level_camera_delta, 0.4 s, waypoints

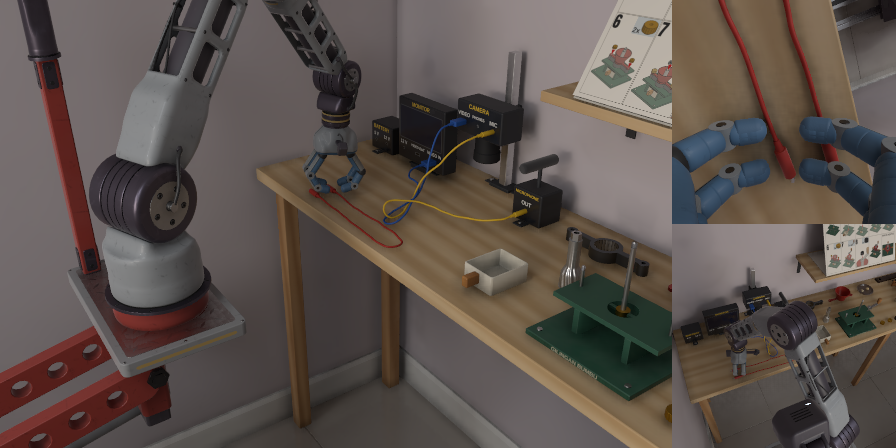R -27 641 1436, -6 100 -2, -97 -7 -21, 23, tips 18 -20 130, 18 19 131, -18 19 131, -18 -19 131. Base. Camera 655, -2 45 89, 100 3 0

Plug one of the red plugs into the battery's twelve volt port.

R500517500500500500501t500500500i500501500m500500500r500500500 B500500500
